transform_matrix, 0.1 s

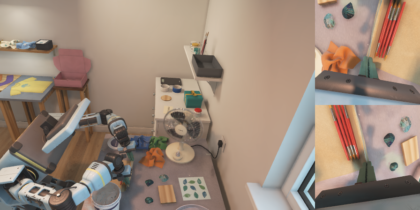R 644 -105 58, 34 11 -94, 94 0 34, 2. L 646 81 57, 33 -11 -94, -94 0 -34, 2. Base. Camera 786 -988 1129, 0 86 -52, 100 3 6
right matrix: -0.034 0.942 0.335 0.644 0.994 -0.002 0.107 -0.105 0.102 0.337 -0.936 0.058; gripper: 0.002
left matrix: -0.041 -0.942 0.334 0.646 -0.994 0.005 -0.108 0.081 0.100 -0.337 -0.936 0.057; gripper: 0.002
base: 0.000 0.000 0.000

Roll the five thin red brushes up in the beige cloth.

right matrix: -0.036 0.938 0.345 0.644 0.995 0.000 0.102 -0.105 0.095 0.347 -0.933 0.058; gripper: 0.003
left matrix: -0.042 -0.939 0.342 0.645 -0.994 0.006 -0.105 0.081 0.097 -0.345 -0.934 0.057; gripper: 0.003
